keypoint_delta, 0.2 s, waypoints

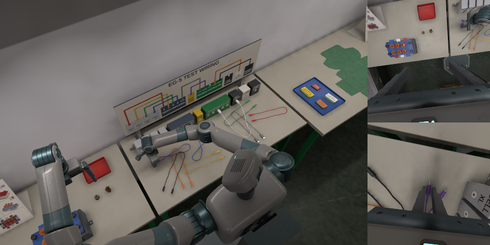R -252 1499 726, 0 100 0, -55 0 83, 18. L -464 971 374, 0 100 0, 85 0 53, 128. Base. Camera 1513, -3 82 57, 100 4 0

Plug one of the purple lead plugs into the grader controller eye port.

R500500501491500514511501484 L500500500 B500500500
